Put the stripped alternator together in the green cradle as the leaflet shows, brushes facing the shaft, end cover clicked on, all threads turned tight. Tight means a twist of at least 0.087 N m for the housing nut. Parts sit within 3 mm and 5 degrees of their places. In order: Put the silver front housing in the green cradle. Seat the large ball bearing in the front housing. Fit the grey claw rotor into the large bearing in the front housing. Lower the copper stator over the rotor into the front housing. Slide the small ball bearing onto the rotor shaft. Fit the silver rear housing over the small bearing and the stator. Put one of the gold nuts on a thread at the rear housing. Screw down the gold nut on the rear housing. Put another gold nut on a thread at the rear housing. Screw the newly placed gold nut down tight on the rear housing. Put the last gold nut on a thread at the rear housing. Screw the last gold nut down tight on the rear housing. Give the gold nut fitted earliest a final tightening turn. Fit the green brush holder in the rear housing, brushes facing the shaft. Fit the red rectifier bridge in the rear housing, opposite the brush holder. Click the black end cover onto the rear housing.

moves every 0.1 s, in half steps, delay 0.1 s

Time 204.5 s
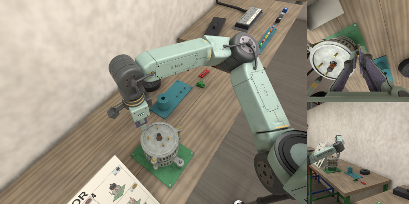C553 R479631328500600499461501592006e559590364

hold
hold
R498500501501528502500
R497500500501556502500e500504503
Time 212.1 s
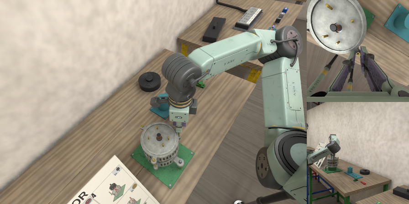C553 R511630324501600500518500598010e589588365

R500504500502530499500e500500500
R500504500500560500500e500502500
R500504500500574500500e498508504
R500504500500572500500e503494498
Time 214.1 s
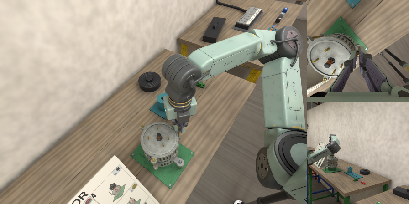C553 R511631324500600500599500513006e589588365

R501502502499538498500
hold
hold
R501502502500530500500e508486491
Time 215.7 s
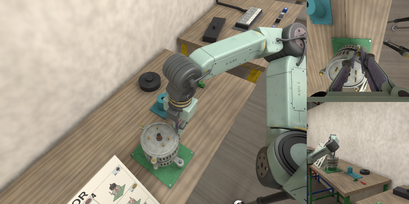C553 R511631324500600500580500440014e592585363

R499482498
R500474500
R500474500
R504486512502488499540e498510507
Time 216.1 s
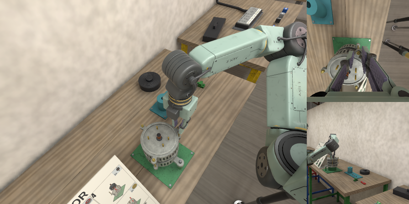C553 R511628324500600500580500440020e591583362

R512504529500468500540e504538522
R520518547499450498539e514562532
R527524560500436500500e520576533
R528526564500430500500e533562520
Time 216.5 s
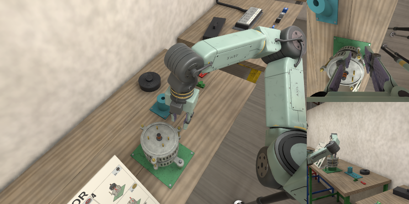C553 R513627330500600499591499457039e593590366

R530526567500428500500e550530500
R529524566500428500500e562504486
R529524566500428500500e555506487
R530524567502426499500e550508487
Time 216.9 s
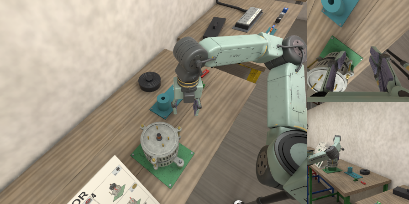C553 R519633343500600499600500507062e602598367

R530526567503426500500e546512488
R529524566501428502500e543512488
R529526566500426500500e539508486
R529526566500426500500e535502484
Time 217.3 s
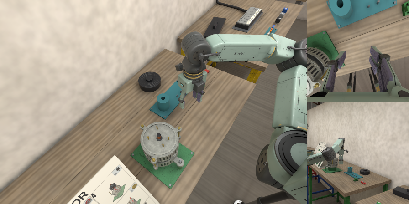C553 R526638357500600500582500557062e612601365

R529524566500428500500e532510489
R530524567500428500500e527508490
R529526566500428500500e524512492
R529526566503426500500e523508490
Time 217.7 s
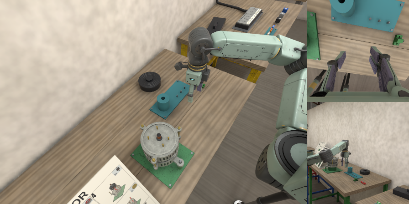C553 R532644371501600499543501590062e619603362

R529524566501428502500e518506491
R529524566500428500500e515514496
R529526566500428500500e512508496
R528526564501428502500e509510498
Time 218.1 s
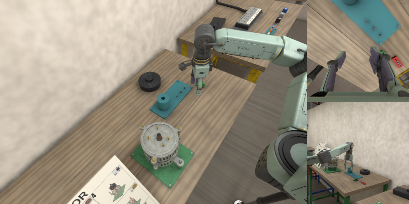C553 R538649385501600499491501600062e623605361

R530524567503426500500
R528524564502428499500
R526526565500428500500e497504502
R523522558500436500500e499494498
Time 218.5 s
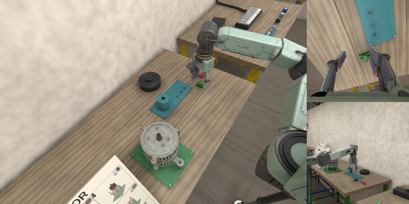C553 R543653397500600499448501586062e624610361

R521514544503452500500
R512510526501468502500
R504506512
hold
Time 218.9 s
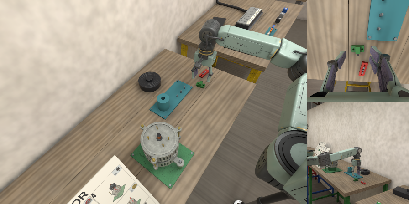C553 R548658409500600499418500557062e624610362

R500498500502500499500
hold
hold
R500500497500502500500
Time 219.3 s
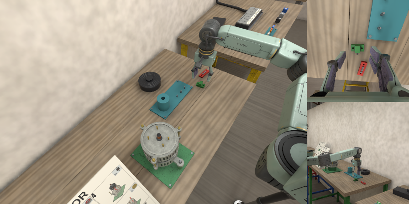C553 R548658409501600500417501555062e624610362

hold
hold
R500498500503500500500
hold
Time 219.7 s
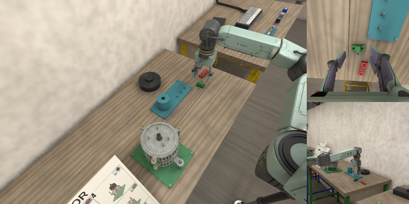C553 R549658409500600500417500556062e624610361

R500500500500500500500
R498512501
R500530503498500501500
R501542502
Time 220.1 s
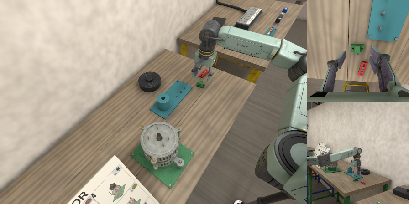C553 R548659409500600501417500556062e624610361

R501546502
R500540500
R499534498
R500524500
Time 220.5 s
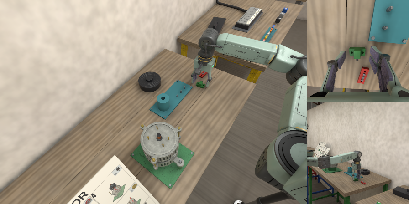C553 R549668409500600500417500556062e625615362

R500510500
hold
R500500500500500500476
R500500500
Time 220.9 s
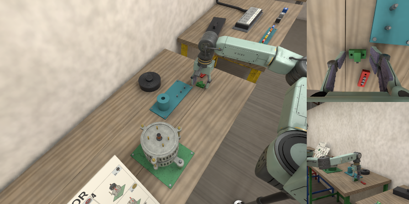C553 R548670409500600500417500556062e625616362

hold
hold
hold
hold
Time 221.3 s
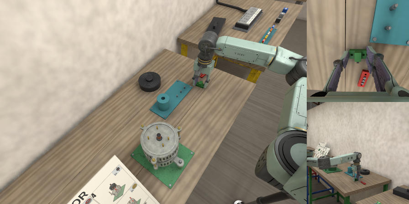C553 R548670409500600500417500556043e625616362

hold
R500500500500500500494
R500498500
R500486500
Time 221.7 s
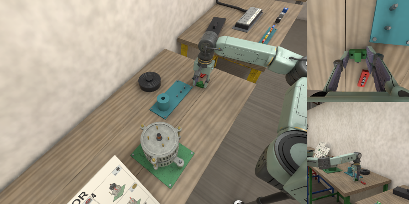C553 R548670409500600500417500556043e625616362

R500472500
R500468500
R500474500
R500486500
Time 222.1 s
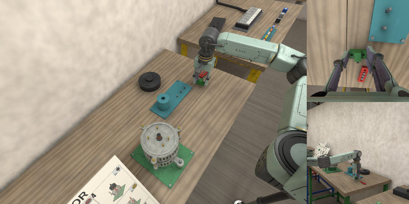C553 R548666409500600500417500556043e625614362

hold
hold
hold
R486482475500490500500
R472464446500476500500
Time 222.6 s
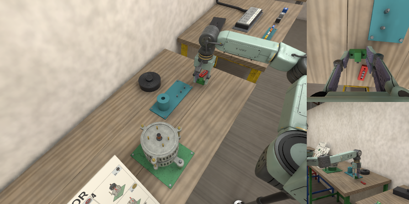C553 R548664409500600500417500556043e625613362

R462450426500466500500
R459446418500462500500
R457444415499460498500
R457444415497462500500
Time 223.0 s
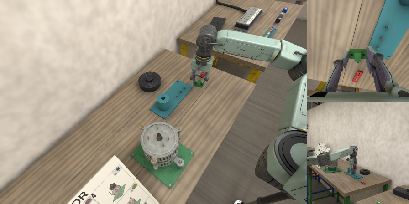C553 R541655395500600501407499536043e624609361

R455442413497460500500
R455442413498460501500
R455444413497460500500
R455442413497460500500
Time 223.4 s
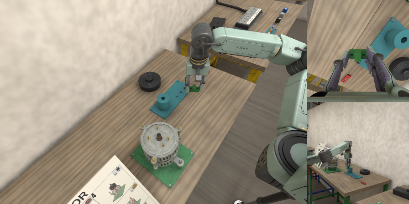C553 R532643378500600501400500509043e619603362

R455442413499460498500
R457444415500462500500
R454446412498460501500
R453448410498460501500
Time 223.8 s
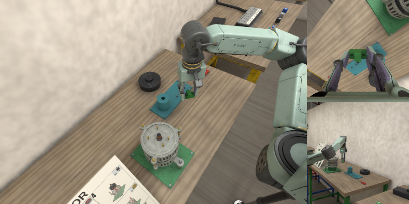C553 R523631359500600501402501480043e609596364

R453458407498460501500
R452472406499460498500e430470503
R449486401499458498500e421472501
R450494403498462501500e420478500
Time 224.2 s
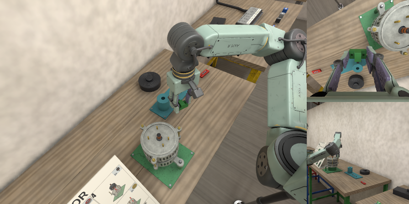C553 R515622342500600500411500455043e594590365

R450500403498462501500e416484498
R451500404498462501500e412484493
R460500423498468501500e427486489
R471500444498478501500
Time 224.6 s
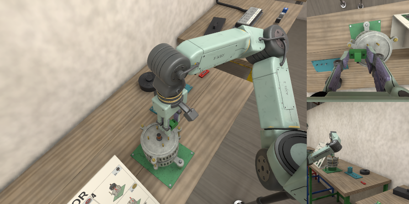C553 R503621319500600500429501429043e576585364

R484500472498490501500
hold
R500500500
R501500502500500500500
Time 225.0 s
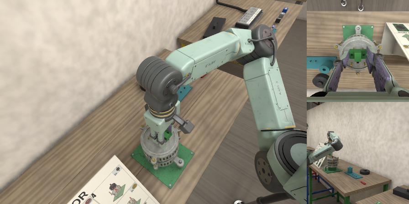C553 R499621312500600500437500422043e569584363

R500502500
R500506497
R501510494500502500500
R502514496
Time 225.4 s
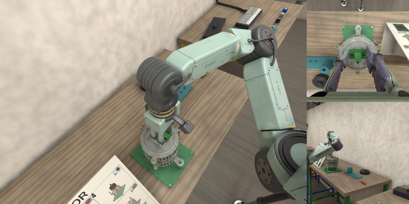C553 R499622311500600500437500422043e569584363

R502518499
R500526500
R498532501
R500528500
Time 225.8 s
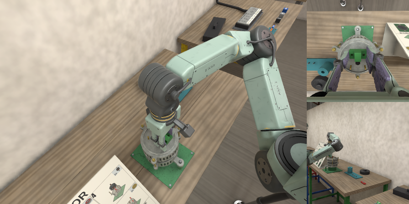C553 R499626311500600500436500423043e569585364

R500520500
R500510500
hold
hold
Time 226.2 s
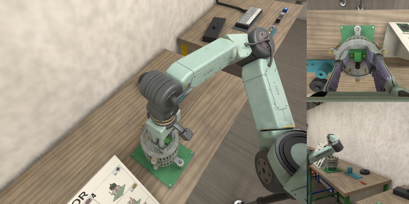C553 R499629311500600500436500423043e569587365

R500508500500500500511
hold
hold
hold
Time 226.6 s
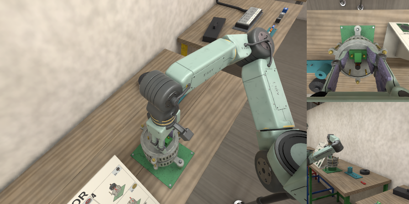C553 R499630311500600499436500423053e569587365

R500490500
R500472500
R500458500
R500460500
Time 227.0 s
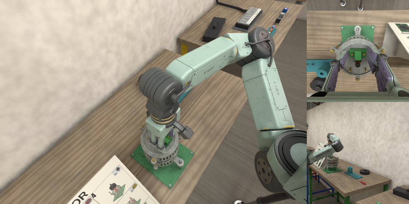C553 R499626311500600500436500423054e569587364

R508472517502512499532
R521488544500532500500e550488497
R535496571500552500500
R546500588500566500500
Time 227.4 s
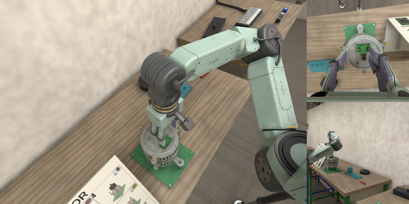C553 R501622315500600500429500430059e573584363

R548502594500572500500e586518505
R547504597500572500500e578530507
R549508599502574499500e576522498
R547514597502574499500e578508487
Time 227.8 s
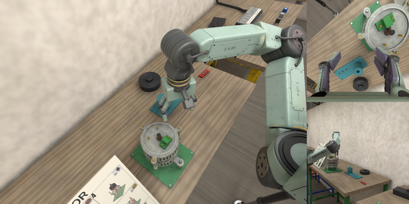C553 R512622337500600499402499480086e592587364

R547522593502572499500e573502481
R545530594502572499500e567502480
R544536592500572500500e559504479
R544540589500572500500
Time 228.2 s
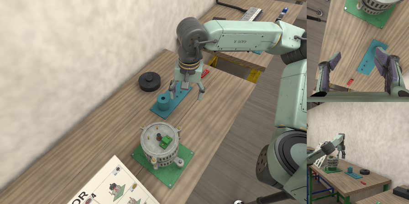C553 R522627357500600500405500533086e607589361

R545542591503574500500
R545542594503574500500
R544540589502572499500e528530501
R545542591500574500500e525536506
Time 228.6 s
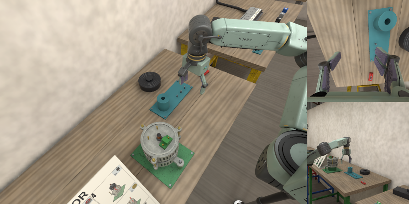C553 R531636376500600500436500576086e617590357

R544544592500574500500e521526502
R543540591503572500500
R545542591502574499500
R543540591502572499500
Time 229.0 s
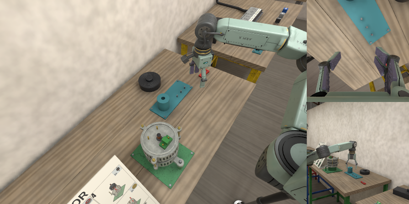C553 R541645395500600500484500599086e622595358

R544542592502574499500
R541540589503572500500
R543540588503572500500
R543542591503572500500
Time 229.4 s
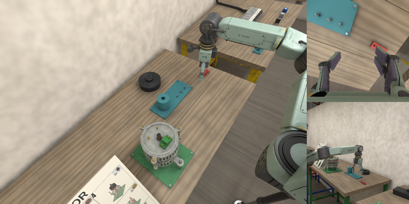C553 R550654414500600499538501593086e621598359

R537536580503562500500
R527526560503548500500
R515514536502530499500
R505506516
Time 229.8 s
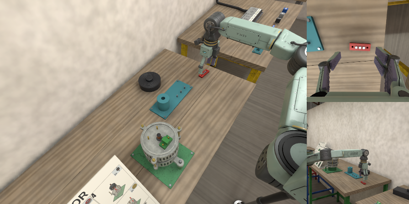C553 R558661429500600500572500569086e618602362

hold
hold
R500500500501500502500
hold
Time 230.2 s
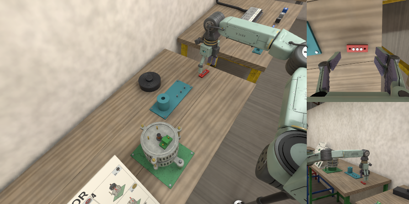C553 R558661430500600500574500567086e617602363

hold
R496522501
R494544502500498500500
R496552501
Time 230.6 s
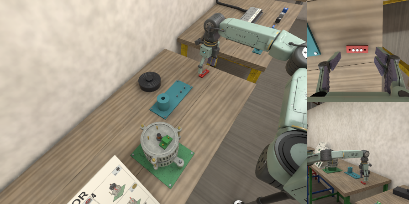C553 R558664431500600500574500567086e618603363

R498540501
R500522500
hold
hold
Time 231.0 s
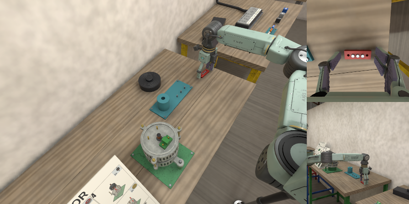C553 R557671431500600500574500568086e618607364

R502500499500500500476
hold
R500500500
hold
hold
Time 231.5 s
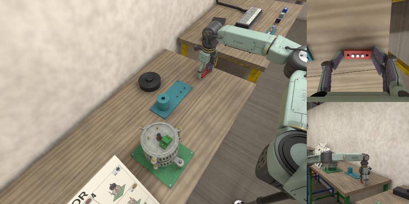C553 R557671431500600500574500568075e618607364

hold
hold
R500500500500500500494
R500498500
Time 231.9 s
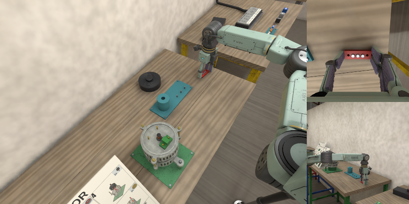C553 R557671431500600500574500568067e618607364

R500486500
R500472500
R500468500
R500474500
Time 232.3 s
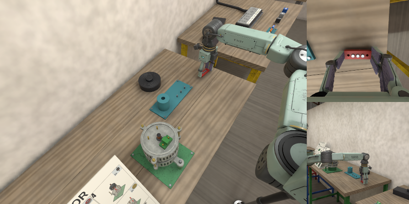C553 R557669431500600500574500568067e618605363

R500484500
hold
hold
hold
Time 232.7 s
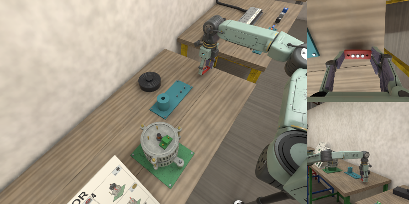C553 R557665431500600500574500568067e618604363

R484488475
R467472450500498500500
R455460429
R451458421497496500500e506482491
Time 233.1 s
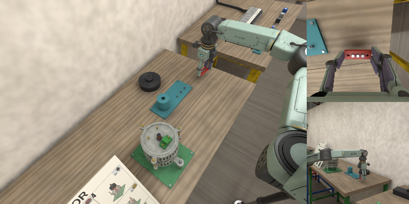C553 R553661424500600501573499568067e619601362

R447456415e504492495
R447456415e499490496
R448456417498496501500
R447454415e490488500
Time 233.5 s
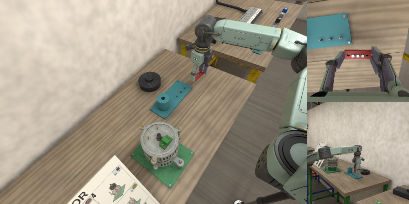C553 R542652406500600500572500569067e619598360

R445454413497496500500e483498508
R448458417e476490508
R447456415498498501500e474476502
R447454415500496500500
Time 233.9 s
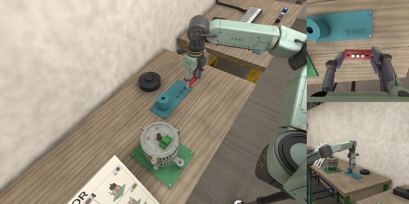C553 R531643389500600500570500571067e616595360

R446456418e463482507
R445456416497496500500e456498518
R449456418e454490512
R448456417498496501500e451476504
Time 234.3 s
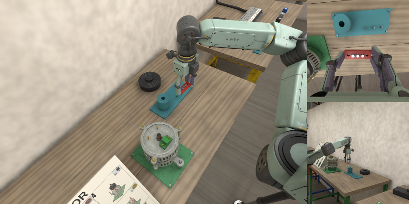C553 R520633371500600500568500573067e609591361

R448460417e442492513
R445464413500496500500e435492513
R444474412e430486507
R443480410498496501500e423494510
